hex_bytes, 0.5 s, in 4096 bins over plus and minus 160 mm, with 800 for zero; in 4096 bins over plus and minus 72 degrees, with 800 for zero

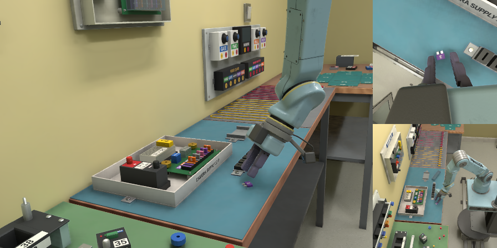R 124 308 693, -54 83 -12, -19 1 98, 28. Base. Camera 342, -2 27 96, 100 6 0

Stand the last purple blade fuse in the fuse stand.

7D37F083380F8077C59DA800800800
